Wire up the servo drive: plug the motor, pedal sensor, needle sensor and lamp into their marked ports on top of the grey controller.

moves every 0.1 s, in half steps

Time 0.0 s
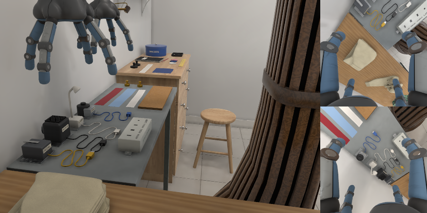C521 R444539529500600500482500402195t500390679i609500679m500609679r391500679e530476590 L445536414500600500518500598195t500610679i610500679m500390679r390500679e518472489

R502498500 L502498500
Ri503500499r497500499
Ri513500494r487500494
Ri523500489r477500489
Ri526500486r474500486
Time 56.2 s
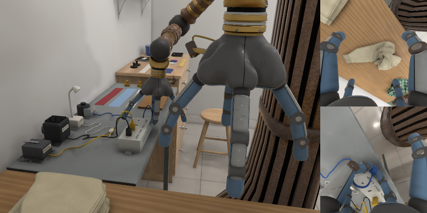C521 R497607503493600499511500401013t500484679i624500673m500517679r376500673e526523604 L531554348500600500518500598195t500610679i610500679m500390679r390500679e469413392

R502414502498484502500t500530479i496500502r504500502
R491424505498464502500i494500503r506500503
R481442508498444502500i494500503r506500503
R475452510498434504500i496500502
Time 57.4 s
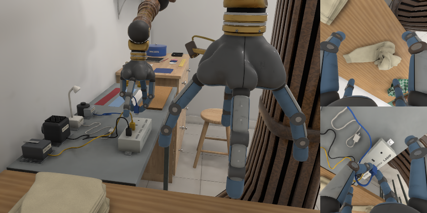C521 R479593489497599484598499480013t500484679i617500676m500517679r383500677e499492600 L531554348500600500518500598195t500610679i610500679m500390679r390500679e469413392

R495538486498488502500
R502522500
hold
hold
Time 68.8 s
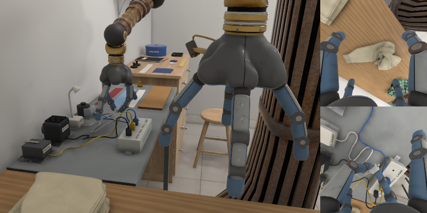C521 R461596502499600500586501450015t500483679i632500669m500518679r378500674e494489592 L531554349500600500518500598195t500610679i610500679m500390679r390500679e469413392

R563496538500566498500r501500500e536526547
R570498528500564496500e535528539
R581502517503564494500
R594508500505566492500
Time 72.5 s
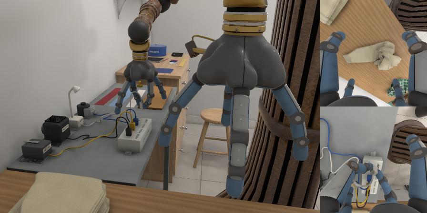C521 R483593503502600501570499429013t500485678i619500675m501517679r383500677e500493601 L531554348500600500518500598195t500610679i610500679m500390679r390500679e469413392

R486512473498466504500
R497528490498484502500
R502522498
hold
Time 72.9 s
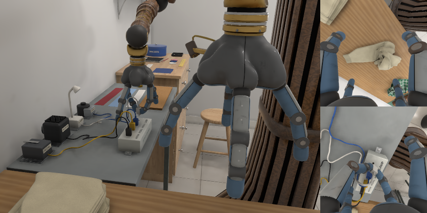C521 R481597499501600501582500442013t500485678i616500677m501517679r384500677e498493596 L531554348500600500518500598195t500610679i610500679m500390679r390500679e469413392

hold
hold
R502500502500500502500
hold
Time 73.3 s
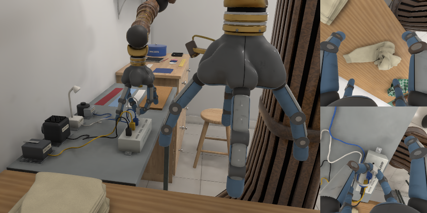C521 R481597499500600500582500442013t500485678i616500677m501517679r384500677e498493596 L531554348500600500518500598195t500610679i610500679m500390679r390500679e469413392

R502500502498500500500
R502508502494502501500
R502518502490504503500
R502520500490502503500
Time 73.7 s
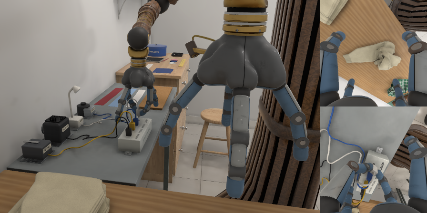C521 R481599499499600496581499441013t500485678i616500677m501517679r384500677e501495599 L531554348500600500518500598195t500610679i610500679m500390679r390500679e469413392

R502516500
R502514500
R502512500
R502514502
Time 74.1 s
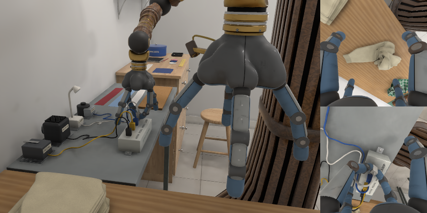C521 R481602499498600494581498441013t500485678i616500677m501517679r384500677e502497599 L531554348500600500518500598195t500610679i610500679m500390679r390500679e469413392

R502516502
R504518502
R504522502
hold
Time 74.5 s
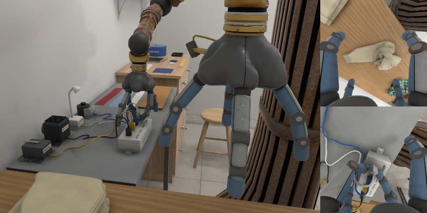C521 R481604499498600494581498441012t500485677i616500677m502517679r384500677e502499599 L531554348500600500518500598195t500610679i610500679m500390679r390500679e469413392

R504512502
R504514502
hold
R504512502
R504504502
R504498502
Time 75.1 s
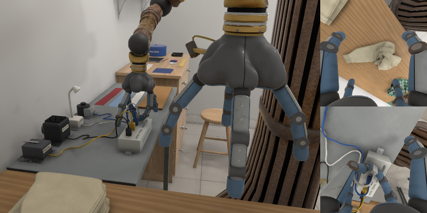C521 R481604499498600494581498441013t500485678i616500677m502517679r384500677e502498599 L531554348500600500518500598195t500610679i610500679m500390679r390500679e469413392

R502496502
hold
R504496502
hold
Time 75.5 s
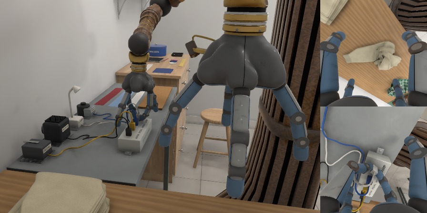C521 R481604499498600494581498441013t500485678i616500677m502517679r384500677e502498599 L531554348500600500518500598195t500610679i610500679m500390679r390500679e469413392

hold
R502498502
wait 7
Rt500527482m499459469
Rt500513492m499478487
Rt500499500m500499500
Rm500501500
R502500502t500499499m500501499
Rt500499499m500501499
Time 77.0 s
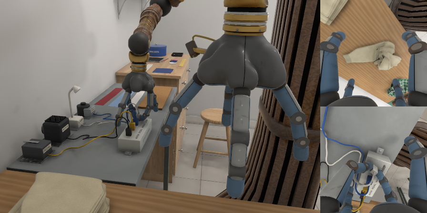C521 R481604499498600494581498441018t500482678i616500677m501520680r384500677e502498599 L531554348500600500518500598195t500610679i610500679m500390679r390500679e469413392

Rt500497499m500502499
Rt500495501i514500493m499504500r486500493
Rt500496501i517500491r483500491
Ri517500490m499502500r480500487
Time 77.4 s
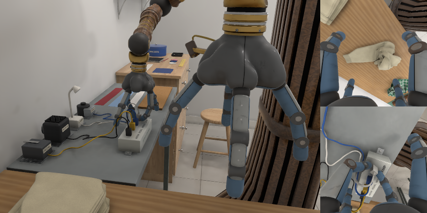C521 R481604499498600494581498441025t500478678i626500672m501523679r373500672e502498599 L531554348500600500518500598195t500610679i610500679m500390679r390500679e469413392

Ri516500489r485500490
R507494507i514500490r487500490
R516490518i510500492
R525484532r495500496
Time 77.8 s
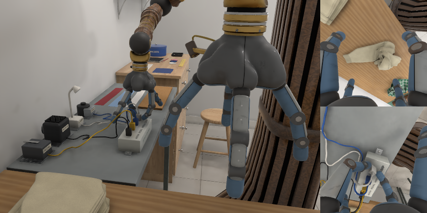C521 R482603500498600494581498441026t500477678i644500659m500523679r357500660e503498601 L531554348500600500518500598195t500610679i610500679m500390679r390500679e469413392

R532478545t500498500i502500498
R534464551t500493500i504500496m500506500
R532448549t500488501i504500496m500512500
R524426540504500498500t500485500m500515500
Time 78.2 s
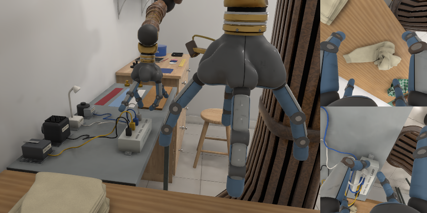C521 R489595511498600494581498441038t500471679i643500660m500528679r354500658e508493613 L531554349500600500518500598195t500610679i610500679m500390679r390500679e469413392

R515402531506498497500t500490500i504500496
R510394523506498497500
R508400519506498497500e483434515
R507420517506498497500
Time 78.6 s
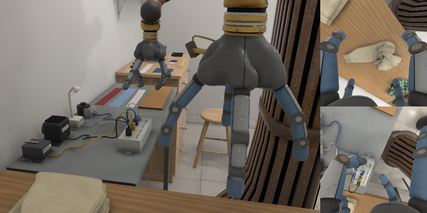C521 R491573516499600498581499442059t500461679i643500660m500539679r354500658e506479619 L531554348500600500518500598195t500610679i610500679m500390679r390500679e469413392

R505442512504498498500
R503466508
hold
hold
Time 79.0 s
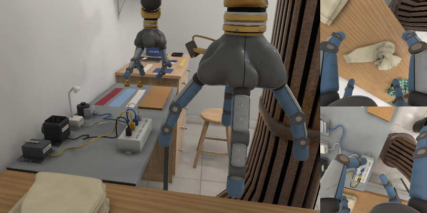C521 R492565518500600499582500442059t500461679i643500660m500539679r354500658e505474620 L531554348500600500518500598195t500610679i610500679m500390679r390500679e469413392

hold
hold
hold
hold
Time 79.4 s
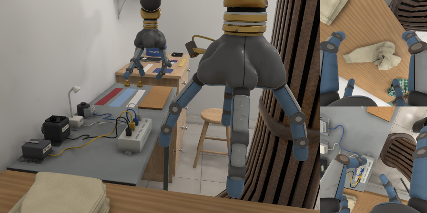C521 R492565518500600500582500443059t500461679i643500660m500539679r354500658e505474620 L531554348500600500518500598195t500610679i610500679m500390679r390500679e469413392

hold
hold
hold
hold
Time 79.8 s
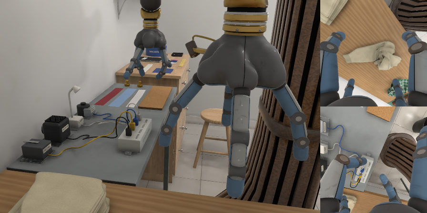C521 R492565518500600500582500443059t500461679i643500660m500539679r354500658e505474620 L531554348500600500518500598195t500610679i610500679m500390679r390500679e469413392

hold
hold
hold
hold
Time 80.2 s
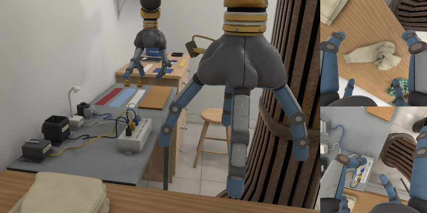C521 R492565518500600500582500443059t500461679i643500660m500539679r354500658e505474620 L531554348500600500518500598195t500610679i610500679m500390679r390500679e469413392

done
